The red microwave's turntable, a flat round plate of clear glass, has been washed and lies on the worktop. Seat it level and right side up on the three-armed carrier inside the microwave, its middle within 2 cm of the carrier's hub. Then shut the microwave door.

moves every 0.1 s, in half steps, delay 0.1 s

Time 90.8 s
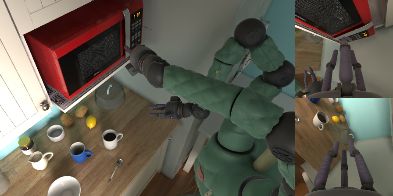C550 R520717414422551536453414521028e594606415 L495633418466537586492407536041e579593308

hold
hold
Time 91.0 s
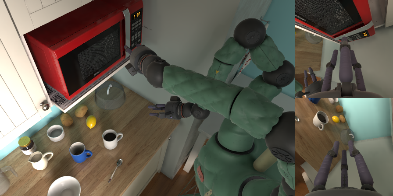C550 R520717414422551536453414521028e594606415 L495633418466537586491407536041e579593308

hold
hold
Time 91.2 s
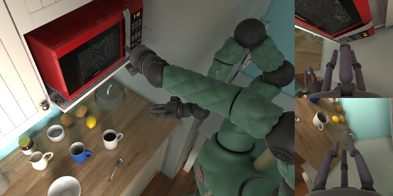C550 R520717414422551536453414521028e594606415 L495633418466537586492407536041e579593308

hold
hold
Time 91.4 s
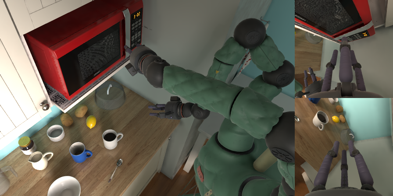C550 R520717414422551536453414521028e594606415 L495633418466537586492407536041e579593308

hold
hold
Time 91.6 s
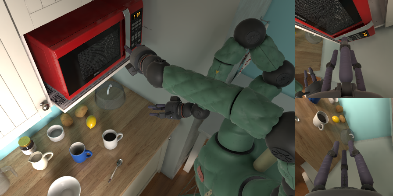C550 R520717414422551536453414521028e594606415 L495633418466537586491407536041e579593308

done
